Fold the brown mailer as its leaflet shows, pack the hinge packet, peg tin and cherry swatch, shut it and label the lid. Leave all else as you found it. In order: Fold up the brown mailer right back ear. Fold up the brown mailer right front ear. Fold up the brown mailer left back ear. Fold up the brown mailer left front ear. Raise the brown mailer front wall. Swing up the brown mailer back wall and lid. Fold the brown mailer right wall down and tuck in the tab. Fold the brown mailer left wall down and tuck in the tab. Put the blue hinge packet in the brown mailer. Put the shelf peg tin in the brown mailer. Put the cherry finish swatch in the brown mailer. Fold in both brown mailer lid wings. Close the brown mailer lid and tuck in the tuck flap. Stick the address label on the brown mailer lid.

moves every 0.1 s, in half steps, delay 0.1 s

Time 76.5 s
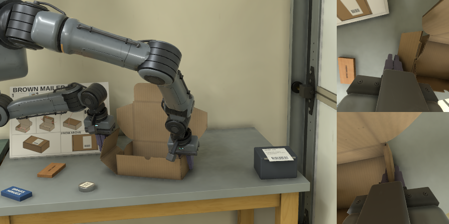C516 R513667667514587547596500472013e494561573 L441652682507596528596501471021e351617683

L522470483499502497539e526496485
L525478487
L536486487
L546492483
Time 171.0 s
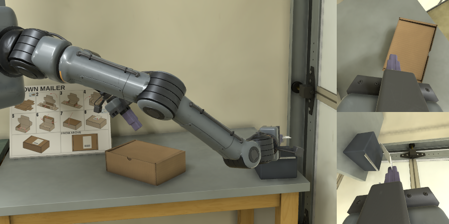C516 R579629628544516589500402518000e495571539 L471636682559579486451521416000e359579714

R414486509497516501500
R398498531497518501500
R396502534497518501500
R398504531500518500500
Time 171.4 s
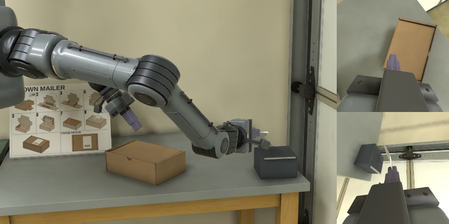C516 R559627632555519581504402520000e491563528 L471637682559579486451521416000e359579714

R398504531500518500500
R397506532497518501500
R400504531497518501500
R400504531500518500500e513532536
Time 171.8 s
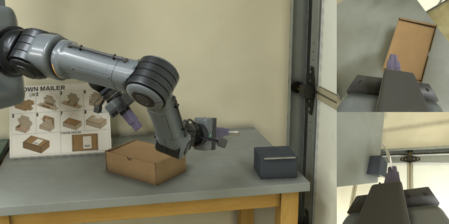C516 R536628638566520572507402521000e491566530 L471637682559579486451521416000e359579714

R400504531500518500500
R402502532498520499500
R401504529498520499500
R416504525500516500500e487600571
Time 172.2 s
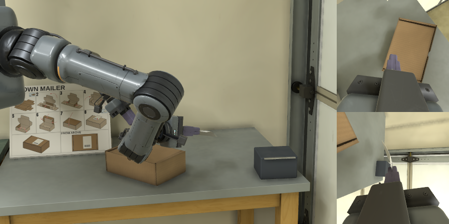C516 R514628645575521562510403521000e494580544 L471636682559579486451521416000e359579714

R442506519499510502500e469592532
R460504511500508500500e450594496
R468502508501506498500e436594486
R469502506501506498500e429590489
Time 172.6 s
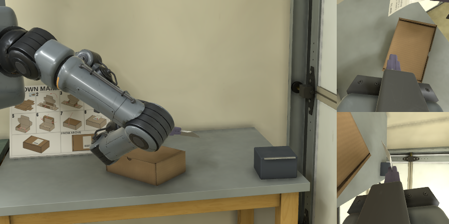C516 R503630648579522557512403520000e484601546 L471637681559579486451521416000e359579714

R468500508498508499500e424586496
R455500514498510499500e395602507
R436502518500512500500e355618523
R422504519500514500500e329612538
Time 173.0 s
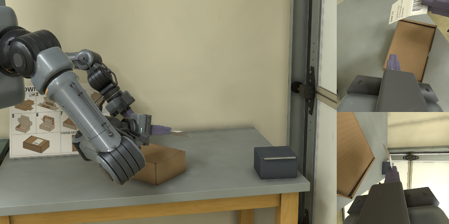C516 R493630651583523552514403520000e460623548 L472636682559579486451521416000e359579714

R415504521498516499500e316590554
R412502523498518499500e321560563
R438500517498512499500e381528545
hold
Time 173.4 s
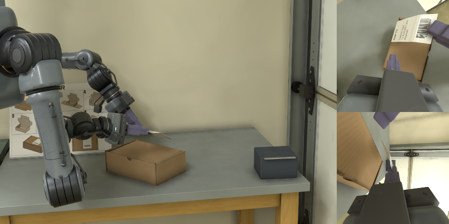C516 R476630655588524542516403520000e426637559 L471636682559580486451521416000e359579714

hold
R504498500
hold
hold
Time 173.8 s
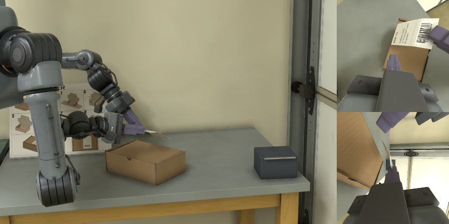C516 R476630655588523542516403520000e425637559 L471637682559579486451521416000e359579714

R499500502
R497502503
hold
hold
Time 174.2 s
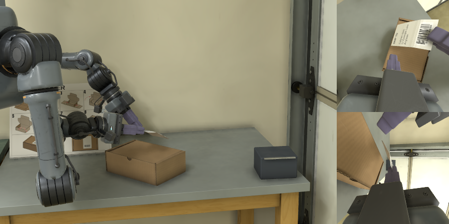C516 R476631656588523542516403520000e425637559 L471637682559579486451521416000e359579714

hold
hold
R498532499e476500485
R496562500e453500473 L504502495
R492566494e451498473 L527510472
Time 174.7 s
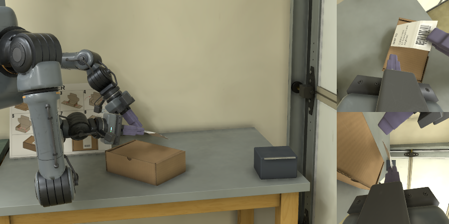C516 R476635656588523541516403520000e420637557 L472636682559579486451521416000e360579714

R491552490e456496475 L556518450
R497540488e463494480 L570524443
R495530491e478496486 L563532449
R494520498 L544538462
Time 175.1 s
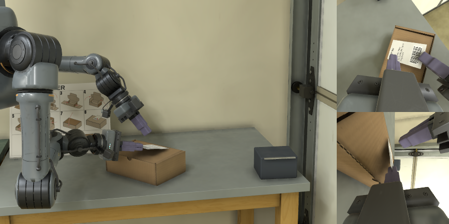C516 R474646654588523541516403520000e412636552 L483641671559579485451521416000e373580703

R498512499 L530540476
L515530489
L503520497
L496516500
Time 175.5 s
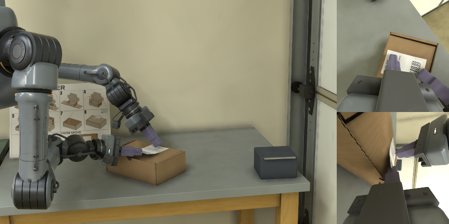C516 R474648654588523542516403520000e412636552 L489648667559579486451521416000e377583698

L493518501
hold
hold
hold
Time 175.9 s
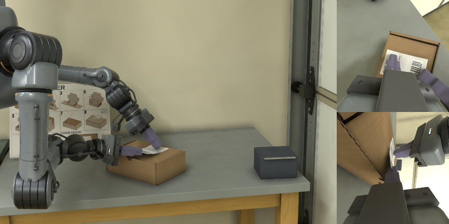C516 R474648654588523542516403520000e412636552 L489649667560579485451522416000e376584699

R500498500500500500514
R500496500
R500494500
R498494499
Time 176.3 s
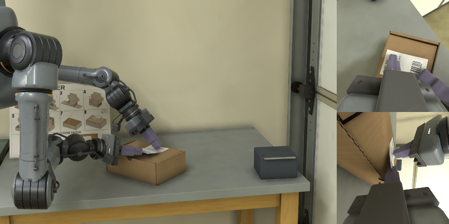C516 R474647654588523542516403520012e412636552 L489649667560579485451522416000e376584699

R495496496e489498500
R491496490e477496492
R483494480e466492483
R476490470e470490472
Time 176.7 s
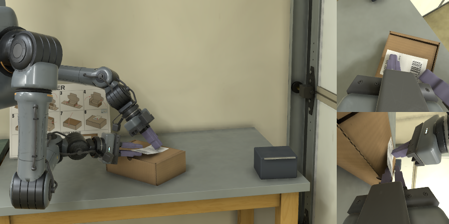C516 R473646652588523542516403520014e408635550 L489649667560579485451522416000e376584699

R481490448 L496504500
R492490427 L496492500
R501490411 L485484485
R509486408 L475484468500500500500
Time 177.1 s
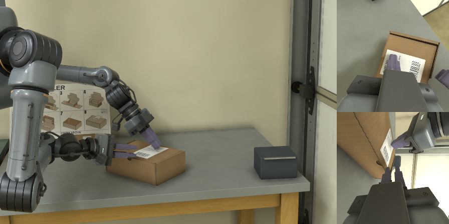C516 R470644640588524542516403520014e407630535 L488648666559579486451521415000e375584699

R514480410 L474498465
R515476417500502500540 L478514471
R510482450500502500540 L485522485
R504494484500500500540 L488524497
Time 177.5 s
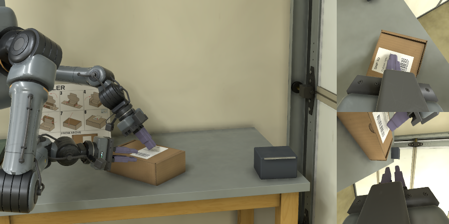C516 R473639621588524541517404520014e412621519 L483649659559579485451521415000e373587700

R499500502501500498540 L492516503
R497502501500500500540 L494514504
R496502500500500500530 L497504503
L497492501
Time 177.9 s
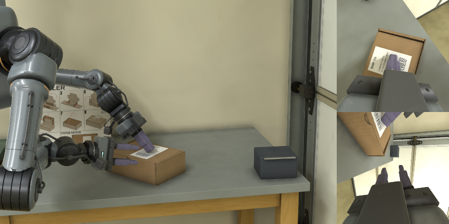C516 R473639620588524542516403520048e412621519 L482649659560578485451521415000e372587700

L487484486e502488505
L475480468
L472496464
L478514471
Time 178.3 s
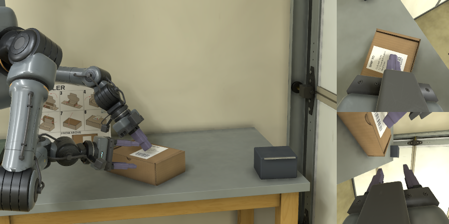C516 R473639621588523542516403520056e412621519 L479646655559579486451521415000e371587702

L485524485
L491524496
L496516500
L496512500
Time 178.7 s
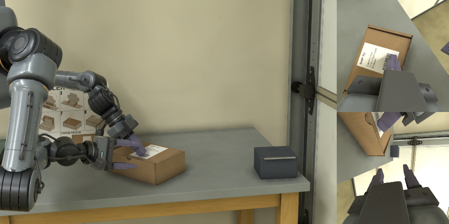C516 R473639621588523542516403520056e412621519 L476650652560579485451521415000e370589701

L500502500
L499484502501500503540
L486448507500500500540
L463420515500500500540e481466535
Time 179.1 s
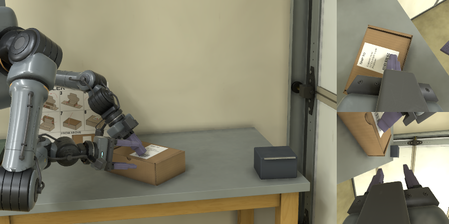C516 R473639621588523542516403520056e412621519 L475647652559579486451521415000e369587703

L431432525500500500540e456470548
L408454533500500500537
L394466535
L399470533
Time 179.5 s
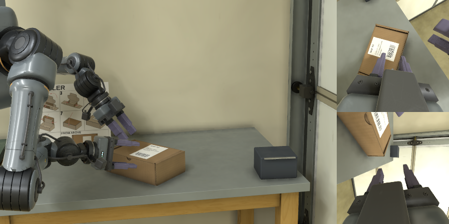C516 R473639621588523542516403520056e412621519 L459633658560579486451522415055e356583714

L439482520
L480496507
hold
hold
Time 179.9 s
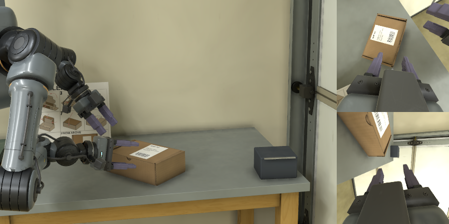C516 R473639621588523542516403520056e412621519 L448630662560579486451522415056e349582718

hold
hold
R503500499
R503500497
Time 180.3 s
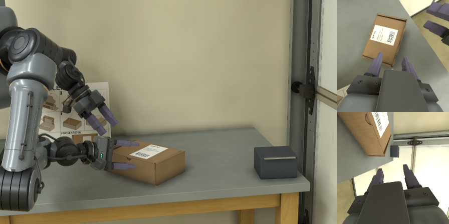C516 R473639621588523542516403520056e412621519 L448630662560579486451521415056e349582718

hold
hold
hold
hold
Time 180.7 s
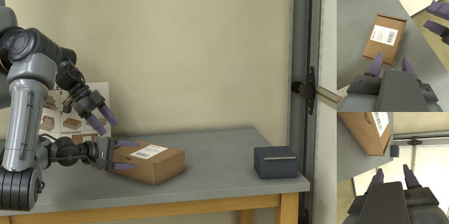C516 R473639620588523542516403520056e412621518 L448630662560579486451521415056e349582718

hold
hold
hold
hold
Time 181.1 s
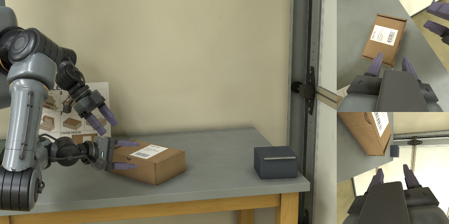C516 R473639620588523542516403520056e412621518 L448630662560579486451521415056e349582718

hold
hold
hold
hold
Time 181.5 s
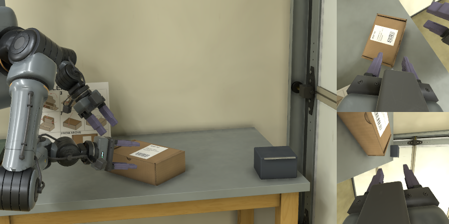C516 R473639620588523542516403520056e412621519 L448630662560579486451521415056e349582718

done
